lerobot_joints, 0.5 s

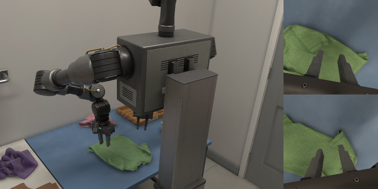R joints 70 15 -119 116 -61 -32 47, 318 -107 924, 0 8 -100, -66 -75 -6, 32. L joints 66 22 -115 121 -65 -37 119, 299 144 924, 1 -9 -100, 91 42 -3, 32. Torso joints 945. Base. Camera -767 727 1755, 72 -55 -41, -59 -81 4
{"right_j1.pos": 70.1, "right_j2.pos": 15.3, "right_j3.pos": -118.6, "right_j4.pos": 115.9, "right_j5.pos": -61.3, "right_j6.pos": -32.1, "right_j7.pos": 47.4, "right_grip.pos": 29, "left_j1.pos": 66.2, "left_j2.pos": 22.4, "left_j3.pos": -115.5, "left_j4.pos": 121.2, "left_j5.pos": -64.9, "left_j6.pos": -37.4, "left_j7.pos": 118.9, "left_grip.pos": 29, "t1.pos": 945.4, "forward.pos": 0.0, "left.pos": 0.0, "turn_left.pos": 0.0}

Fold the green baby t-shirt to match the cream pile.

{"right_j1.pos": 72.1, "right_j2.pos": 13.0, "right_j3.pos": -117.8, "right_j4.pos": 103.6, "right_j5.pos": -58.8, "right_j6.pos": -23.7, "right_j7.pos": 26.6, "right_grip.pos": 29, "left_j1.pos": 66.6, "left_j2.pos": 24.6, "left_j3.pos": -111.2, "left_j4.pos": 110.2, "left_j5.pos": -63.3, "left_j6.pos": -30.2, "left_j7.pos": 123.7, "left_grip.pos": 29, "t1.pos": 945.3, "forward.pos": 0.0, "left.pos": 0.0, "turn_left.pos": 0.0}
